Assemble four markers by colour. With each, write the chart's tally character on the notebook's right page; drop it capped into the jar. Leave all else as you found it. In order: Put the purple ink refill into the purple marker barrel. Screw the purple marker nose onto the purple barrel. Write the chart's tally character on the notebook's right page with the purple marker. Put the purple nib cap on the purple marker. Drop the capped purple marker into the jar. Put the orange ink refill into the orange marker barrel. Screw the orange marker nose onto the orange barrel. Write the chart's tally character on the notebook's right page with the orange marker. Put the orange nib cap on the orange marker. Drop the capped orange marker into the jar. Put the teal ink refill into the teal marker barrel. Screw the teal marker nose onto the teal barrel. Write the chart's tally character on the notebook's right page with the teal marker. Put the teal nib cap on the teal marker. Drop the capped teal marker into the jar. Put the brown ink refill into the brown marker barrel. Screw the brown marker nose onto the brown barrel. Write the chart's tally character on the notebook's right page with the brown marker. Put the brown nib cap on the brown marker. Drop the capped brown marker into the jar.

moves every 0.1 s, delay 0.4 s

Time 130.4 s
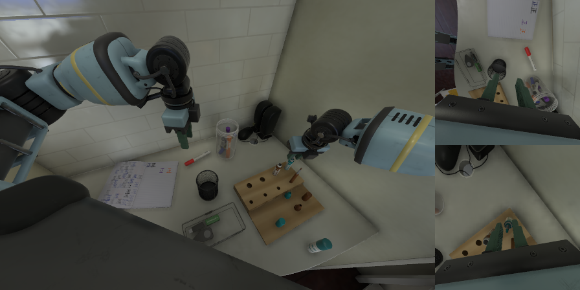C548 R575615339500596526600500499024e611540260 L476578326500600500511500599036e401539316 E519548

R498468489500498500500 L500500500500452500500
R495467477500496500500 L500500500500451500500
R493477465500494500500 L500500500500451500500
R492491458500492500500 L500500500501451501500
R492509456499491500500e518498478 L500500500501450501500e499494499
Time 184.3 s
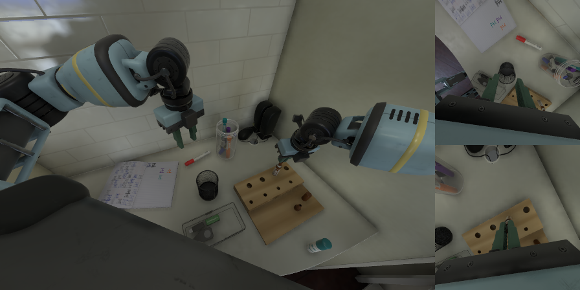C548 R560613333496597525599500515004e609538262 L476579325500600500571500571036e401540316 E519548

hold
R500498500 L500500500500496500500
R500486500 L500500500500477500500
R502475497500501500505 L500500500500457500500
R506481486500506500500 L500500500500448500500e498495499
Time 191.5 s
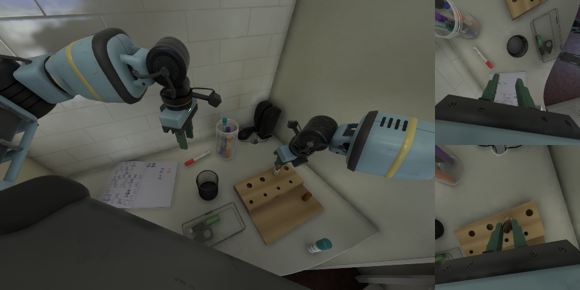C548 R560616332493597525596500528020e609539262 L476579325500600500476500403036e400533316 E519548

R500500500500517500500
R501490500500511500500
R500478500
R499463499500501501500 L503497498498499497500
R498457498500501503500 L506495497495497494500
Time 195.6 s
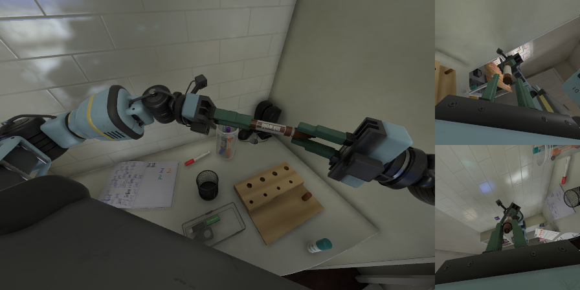C548 R538549304417503556497599490020e635555216 L517549311595500468479423439036e391561309 E519548

Le503497502
L500501500
hold
hold
L500500499500500500464
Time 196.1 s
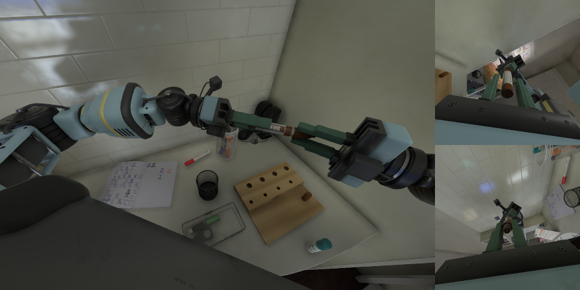C548 R538549304417503556497599490020e635555217 L525549308595500468479423439036e398556314 E519548

hold
L500500500
hold
R500500500496500501500 L500500500511500495500
R500500500488500504500 L500500500532499488500
R500501500483500506500 L500500500547499484500
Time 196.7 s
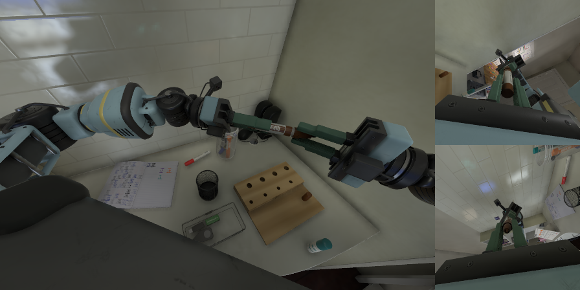C548 R538548304417503556497599490020e635554216 L525549308595500468479423439020e398556313 E519548

R500501500482500507500e501480502 L500499500552499482500
R500501500482501507500 L501500500552500482500
R500500500481501506500 L501499500552500482500
R500501500481500506500 L501499500551499481500
R500501500482500506500 L500500500551499481500
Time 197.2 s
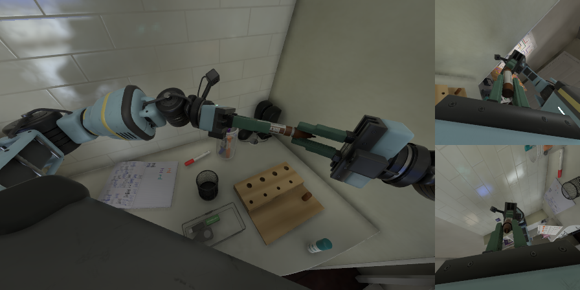C548 R538548304417507555492597475020e635550217 L525549308595499468471458414019e398560313 E519548

R500501500482500506500 L500499500552499482500
R500500500482500506500 L500499500552500481500
R500501500481500506500 L500499500552500481500
R500501500481501506500 L500500500552500481500
R500500499482500507500 L500499500552500482500
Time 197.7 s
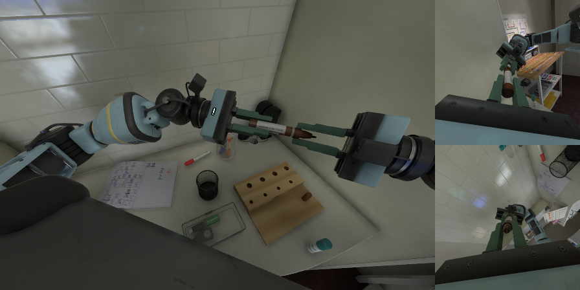C548 R538549304416515552480581444020e635541218 L526549308595500468474557422019e401571311 E519548

R501500500482500506500 L501499500551499482500
R501500500482500506500 L501500500552499481500
R500501500482500506500 L500500500552500481500
R500500500482501506500 L500500500552500482500
R500500499482501506500 L500499500551500482500
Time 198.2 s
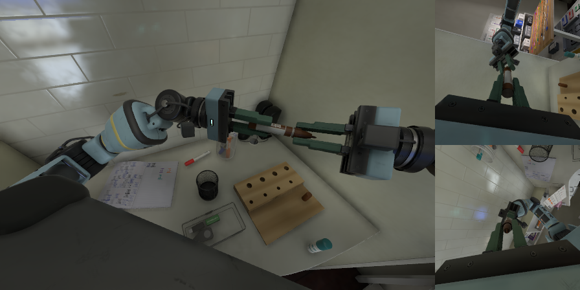C548 R538549304414521546471553420020e635537220 L526549308595500468503600508019e406581308 E519548

R500500499482500506500 L500500500552500482500
R500500500482500507500 L500500500552499482500
R500500500481500506500 L500500500552499482500
R500500499482500506500 L500500500552500482500
R500500500482501506500 L500500500552500482500
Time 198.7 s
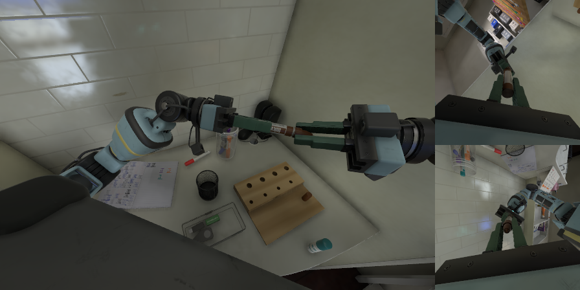C548 R538549304411525537466516407020e634534223 L526549308595500468530533589019e413592304 E519548

R500500500482500506500 L500500501552500482500
R500500500482500506500 L500500500552499482500
R500500499481500507500e498496504 L500500500552499482500
R500499499481500507500 L500499500552499482500
R500500500482501506500 L500500501552500482500
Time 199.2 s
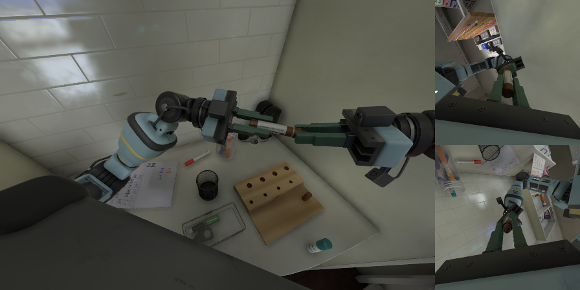C548 R538549304408525529466482408020e633533225 L526549308595499468526444578019e418596302 E519548

R500500500486500504500 L500500501541500486510
R501500500494500502500 L500500500520499493500
hold
hold
R500500500500500500500
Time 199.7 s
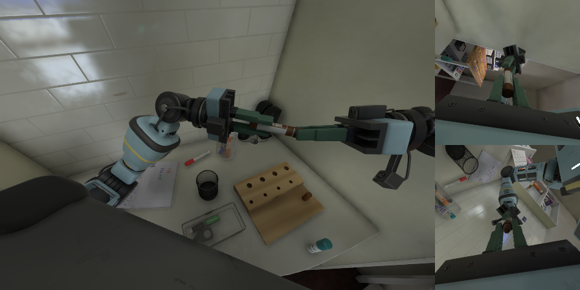C548 R538549304404522520471445421020e632532228 L526548308595500467495401486019e423601299 E519548

R500500500
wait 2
R500500500508500498500 L500500500478501507500
R500500500515500495500 L500500500456501515500
R500500500518500494500 L500500500448500518500
R500500500519500493500 L500500500448500518500
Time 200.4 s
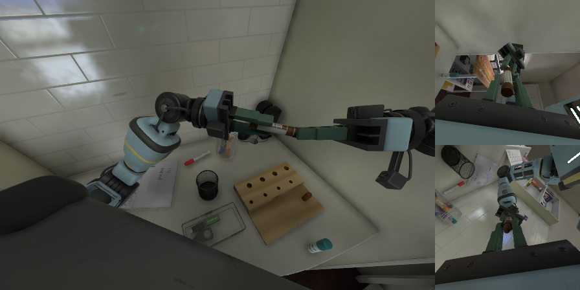C548 R538549304404521519472443423020e632532228 L526548308595499468491403476029e423601298 E519548

R500501500518500493500 L500500500448501517500
R500500500518500494500e501499496 L500500500448501517500
R500500501518500494500 L500500500448500518500
R500500501518500494500 L500500500448500518500
R500500500518500494500 L500500500448501518500
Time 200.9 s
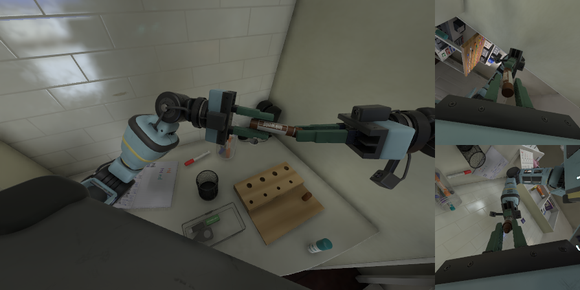C548 R538549304406524525468467411020e633533226 L526548308595499468515412546029e420598300 E519548

R500500500518500494500 L500500500448501518500
R500500501519500493500 L500500500448500518500
R500500500519500493500 L500500500447500518500
R500500500518500494500 L500500500447501518500
R500500500518500494500 L500500500448501518500
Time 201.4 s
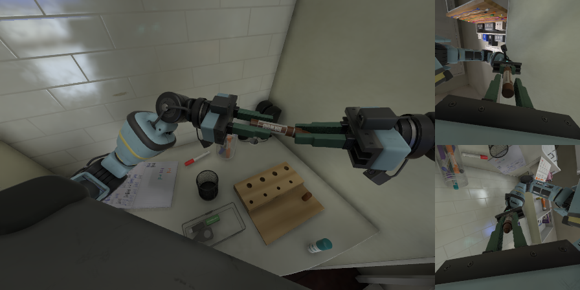C548 R538549304409525534466502406020e634534223 L526548308595499468532497595029e415594303 E519548

R501500500518500494500 L500500500448500518500
R500500500517500494500 L500500500451500517500
R500500500513500495500e500500498 L500500500463500513500
R500500500508499497500 L500500500476500508500
R500499500506500498500 L500500500481501506500
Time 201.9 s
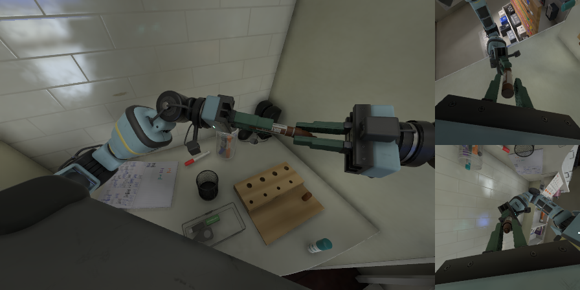C548 R538549304413523543469542415020e635537220 L526548308595499468515590541029e408585307 E519548

R500500501506500498500 L500500500482501506500
R500500500506500498500 L500500500483500506500
R500500500507500498500 L499500500481500507500
R500500500512500496500 L499500500469500511500
R500500500516500495500 L500500499456501515500
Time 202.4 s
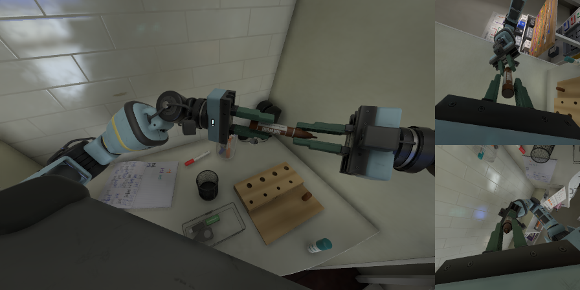C548 R538549304414521547473559424020e635538219 L526549308595499468497599487029e406581308 E519548

R500500500518500494500 L500500500450501517500
R500499500518500494500 L500500500448501518500
R500499500518500494500 L500500500448500519500
R500500500518500494500 L500500500448500518500
R500500500518500494500 L500500500448501518500
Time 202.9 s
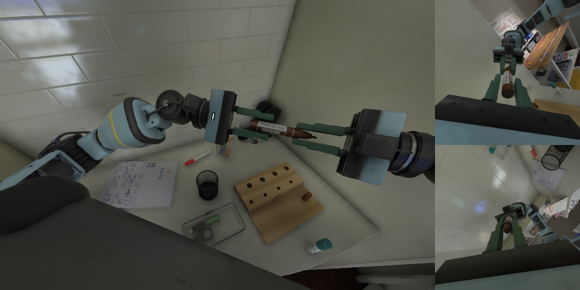C548 R538549304416516551478577440020e636542218 L526549308595499468478570432029e402573310 E519548

R500500500518500494500 L500500500448501518500
R500499500519500494500 L500500500448501518500
R500499500518500494500 L500500499452501517500
R500500500510500496500 L500500500470500510500
R499500500503500499500
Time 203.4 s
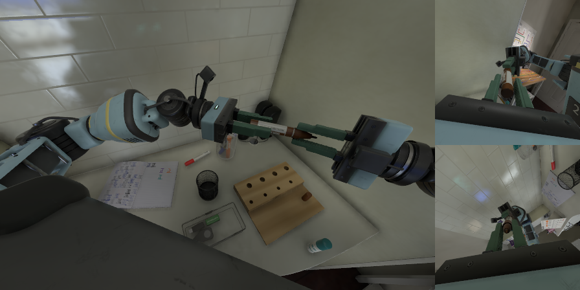C548 R538549304417509555488594467020e636548217 L526549308595499468468482407029e400564312 E519548

L500501500499500501500
L500500500500500500471
hold
hold
hold
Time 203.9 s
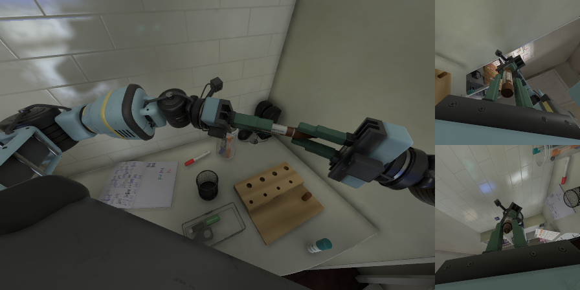C548 R538549304418503557496599490020e635554216 L526549308595499468479423440029e398557314 E519548

R500500500499500500500 L500500500504500499500
R500500500492500503500 L500500500522500493500
R500500500485500505500 L500500500542500486500
R500501500482500506500e501480502 L500500500551500482500
R501501500482500506500 L500500500552499482500
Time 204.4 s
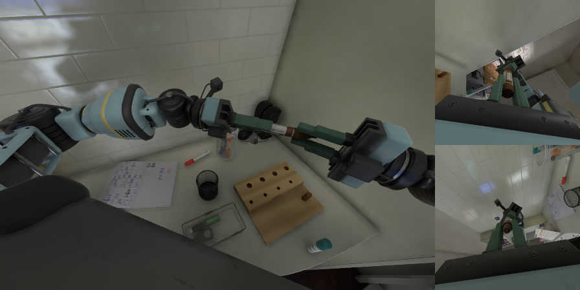C548 R538549304418503557496599490020e635554216 L526549308595499468479423439019e398557314 E519548

R501501500481500506500 L501500500552499482500
R501501500481500506500 L500500500552499482500
R500500500482500506500 L500499500552499482500
R500500500482500506500 L500499500551499483500
R500501500481500506500 L500500500552500482500
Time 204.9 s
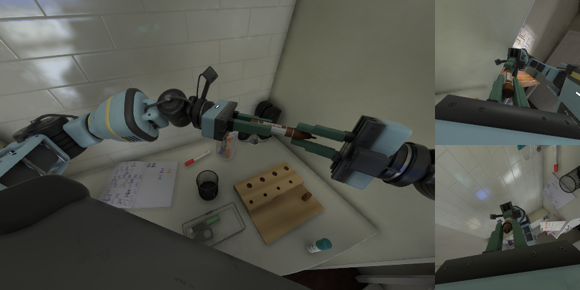C548 R538549304417510555486592462020e636546217 L526549308595499468468499405019e400567312 E519548

R500501500481501506500 L500500500552500482500
R501500500482501506500 L500499501552499482500
R501500500482500506500e499491503 L500499500552499482500
R501500500482500506500 L500500500551499481500
R500500500482501506500 L500500500551500481500
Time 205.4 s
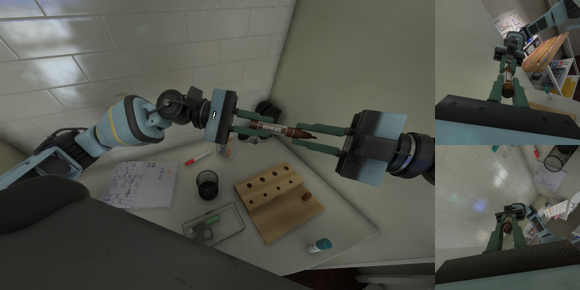C548 R538549304415517550477573436020e635541219 L526549308595499468481580443019e403575310 E519548

R500500500482501506500 L500499501552500482500
R501500500482501507500 L500499500552499482500
R501501500482500507500 L500500500552499481500
R500500500482500506500e498495505 L500500500552500481500
R500500500482501506500 L500499500552500481500
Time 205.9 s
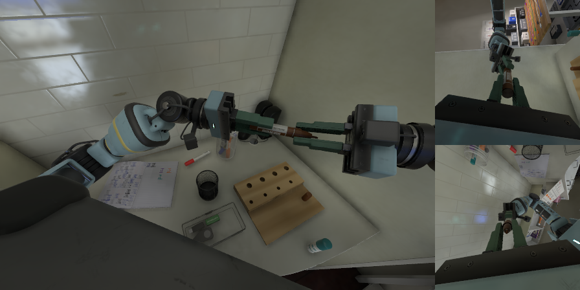C548 R538549304413524543470544415020e635536221 L526549307595499468513592537019e408585307 E519548

R500500499482501506500 L500499500552500481500
R500500499482500507500e498495504 L500499500552500482500
R501500500482500507500 L500500500552500482500
R500500500482500506500 L500500500551500481500
R500500499481500506500 L500500500552500481500
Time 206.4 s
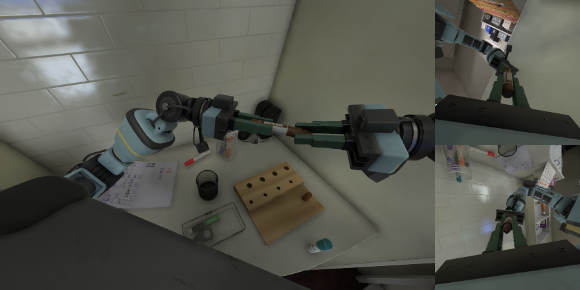C548 R538549304410526534466505406020e633533224 L526548307595500468532502595019e415593303 E519548

R500500499481500506500 L500499500552500482500
R500500499482500507500 L500500500552500482500
R500500500482500507500 L500500500552500482500
R500500500483500506500 L500500500552500482500
R500500500490500503500 L500499500552500482500
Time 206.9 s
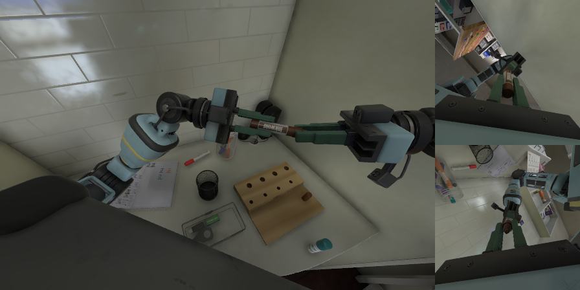C548 R538549304406525525467468411020e632532226 L527548307595499468516415550019e421599300 E519548

L500500500548500483500
R501500500499500501500 L500500499530500490500
hold
L500500500503500499500
R500500500499500500500 L499500500
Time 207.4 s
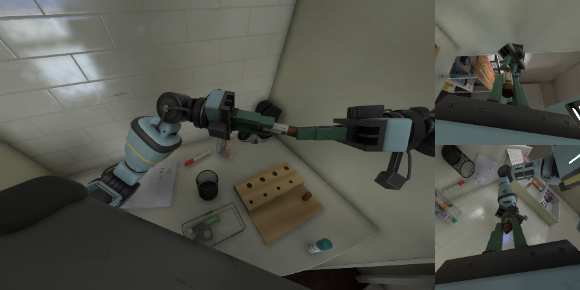C548 R538549304404521520471443423020e632532228 L527548307595499468488407465019e424601298 E519548

hold
hold
hold
R501500500499500500510
hold
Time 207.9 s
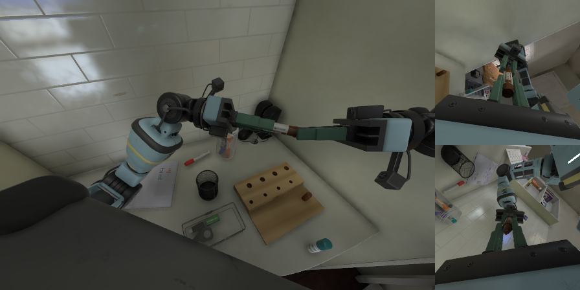C548 R538549304404521520472443423020e632532228 L527548307595499468480421442019e425602298 E519548

hold
hold
R505500498 L494500502
R516500494 L483501507499499502500
R523502490502498499500e506501483 L476503512499498505500
R524506487504495497500e505500484 L475505515499496510500
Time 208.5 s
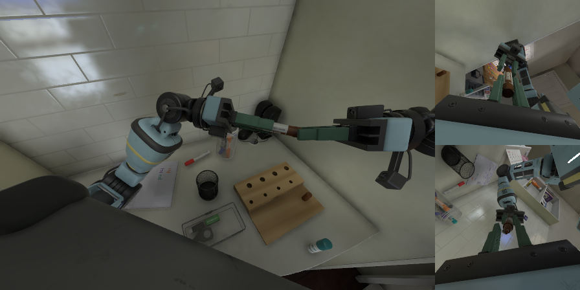C548 R538549304404521519472443423029e632532228 L527548307595499468480421442019e425602298 E519548

R520511486507492495500 L478507517498494515500
R514515486509489494500 L480508518498492517500
R509518486510487492500 L481509518498492518500
R506518487510487492500 L480508517498492518500
R506518487510487492500 L480509517498492517500
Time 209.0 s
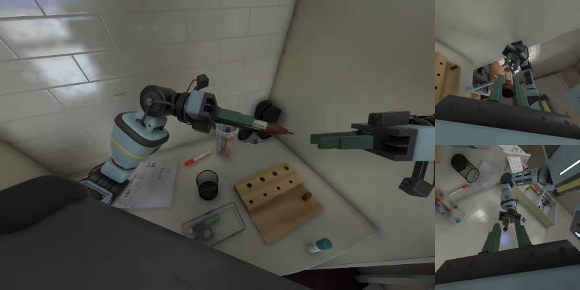C548 R548551299404523516474447420029e634533222 L516550313596509473491419443019e417600299 E519548

R506518487511487492500 L480509517497493517500
R507518488511487491500 L480509517497493518500
R507518489511487491500 L479510516498492518500
R507518491511487492500e498498506 L478512515498492517500
R507518493510487492500e498496506 L476514514498493517500
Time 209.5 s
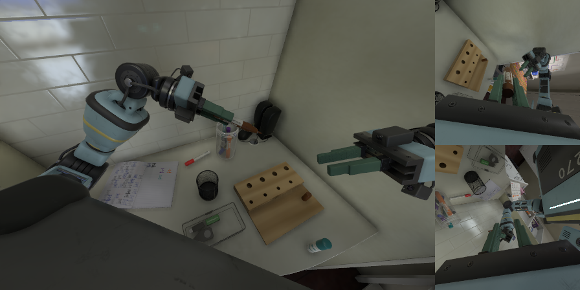C548 R553562291407537498490469406029e634535222 L505556324590542486530420449019e403584305 E519548

R508518494510487492500 L475516512498493518500
R508518496511487492500 L473517511498493517500
R509519498511487492500 L472520510498493517500
R509519500511487491500 L471523508498493517500
R509519502511487491500 L469526507498493516500
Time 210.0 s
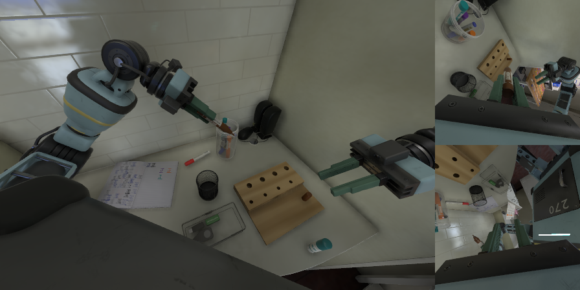C548 R556570286415552486508487401029e634534224 L493561331575566495559431457019e399575308 E519548

R509518503510487492500 L467530505498493516500
R509518504510488492500 L465534502498493516500
R510518506511488492500e496497509 L464537500498493516500
R510518507511487492500e496497509 L462540498498493516500
R511518509511487491500e496499509 L461542497498494516500
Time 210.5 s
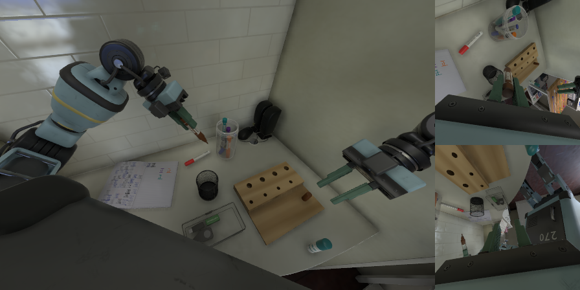C548 R561581286430568479532504405029e632535228 L477574336551586501582452469019e392569307 E519548

R511519509511487491500e496500509 L460543497498494515500
R510518509511487492500e496499508 L461542497498493515500
R510518510511488492500 L466539496498494514500
R511518510511488492500 L476534497499495511500
R511519510510487492500 L486528498499496508500
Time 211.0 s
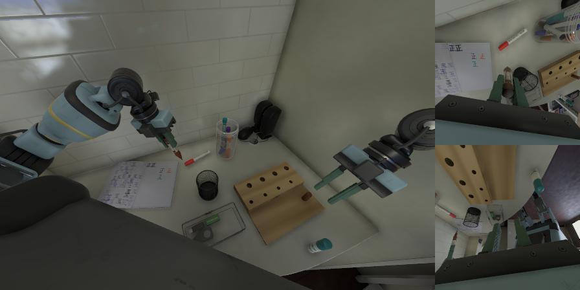C548 R567591290449583480557516420029e630534234 L454598335520598502597481484019e380568297 E519548

R511517510511487491500 L494519500499498506500
R510517510511487491500 L498511501
R510517510511487492500 L500505500500500501500
R510517511511488492500
R510517511511488492500e499500502
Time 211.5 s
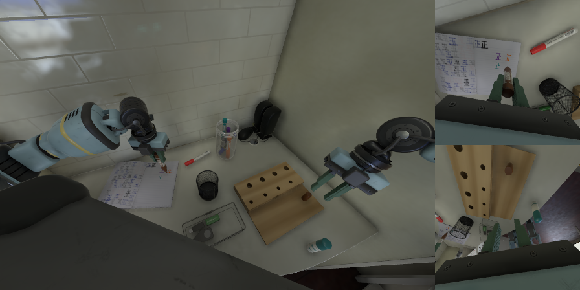C548 R573601296465592486576519437029e628535237 L443615334502600500600498492019e377569293 E519548

R510517511511487492500e499500502
R511517511511487492500
R510517511511487492500
R509516511511488492500
R508517509511488492500
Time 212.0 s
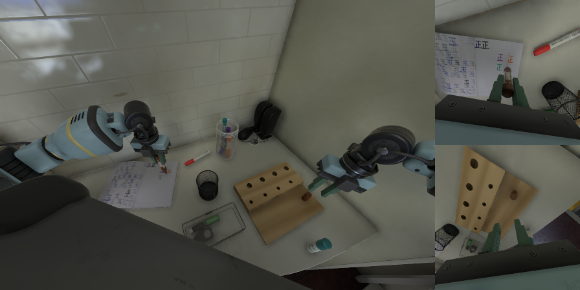C548 R578610301482598499591517462029e628536238 L443617334500600500600500492019e378571294 E519548

R507518508511487492500
R505516505510488493500
R502512503508491494500
R501508501505495496500
hold
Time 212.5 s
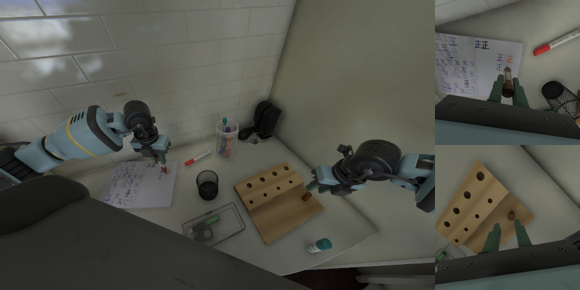C548 R583620307495598517599507488029e628539239 L443617334500600500600500492019e378571294 E519548

hold
hold
hold
hold
L500501500
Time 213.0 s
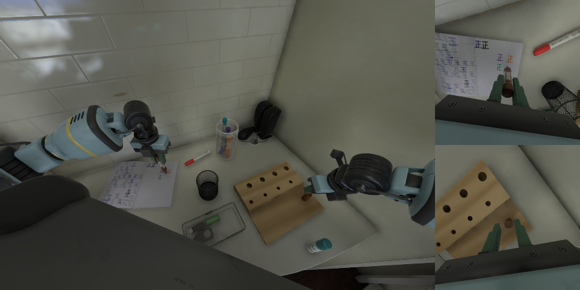C548 R584624308500597526600500500029e628541238 L443617334500600500600500492019e378571294 E519548

L500504500
L500506500
L501505500
hold
L500502500
L499504500
L499505500
L500500500
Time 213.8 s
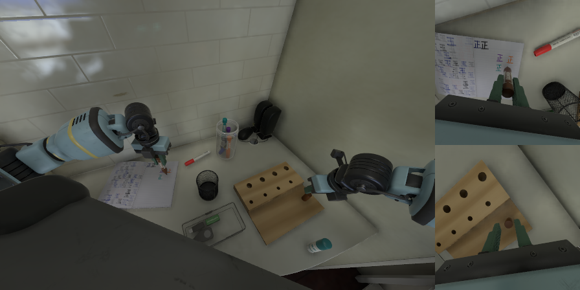C548 R584624308500597526600500499029e628541238 L443618334500600500600500492019e378571294 E519548

hold
hold
hold
hold
hold
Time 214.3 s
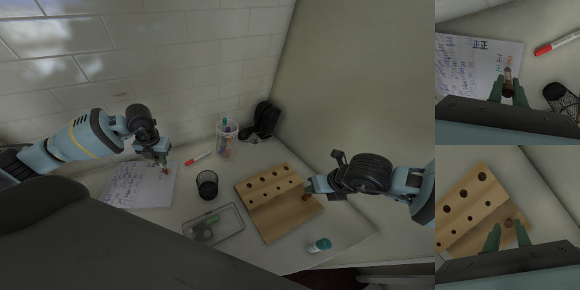C548 R584624308500597526600500499029e628541238 L443619334500600500600500492019e378571293 E519548

hold
L500501500
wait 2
R500502500 L503501500
R500504500 L506501501
R500507500 L508501501
R500509500 L508501500
R500510500 L505499500
R500511500 L501497500
R500511500 L496498500
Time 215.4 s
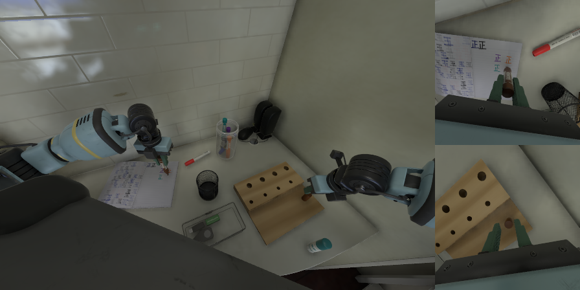C548 R584625308500597526600500499029e628542238 L444619334500600500600500492019e379572294 E519548

R500511500 L494499500
R500510500 L496502500
R500509500 L499503499
R500508500 L500503495
R500506500 L500501490
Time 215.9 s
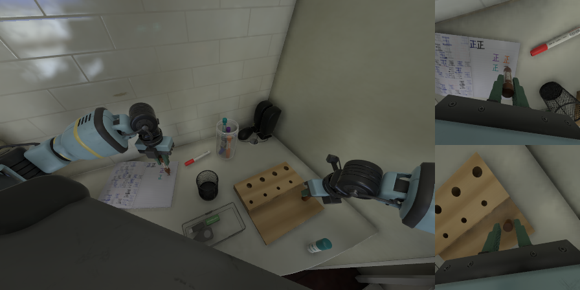C548 R584631308500597526600500499029e627545239 L445619334500600500600500492019e380573295 E519548

L500501488
R500501500500500500470 L500501489
L500499493
L500497499
L500498506
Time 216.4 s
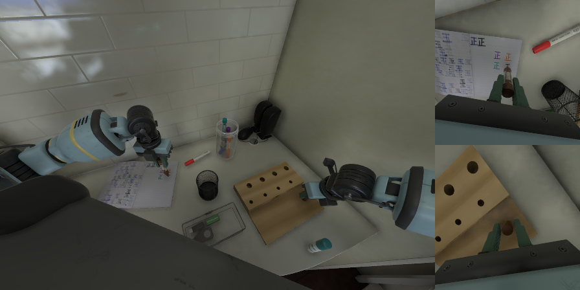C548 R584635308500597526600500500029e627547240 L445619331500600500600500492019e378572294 E519548

L500500510
L500502507
L501503503
L503502500
L506501500
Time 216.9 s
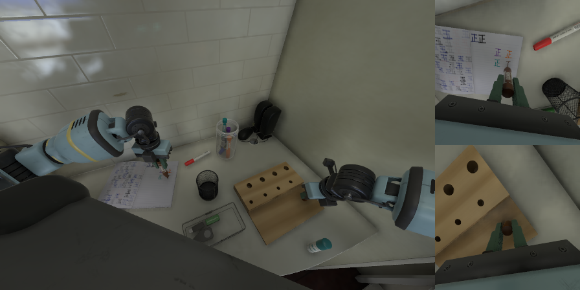C548 R584635308500597526600500500019e627547240 L444619331500600500600500492019e377572293 E519548

R500499500 L505499500
R500498500 L501498500
R500496500 L494498500
R500495500 L489499501
R500493500 L492501501
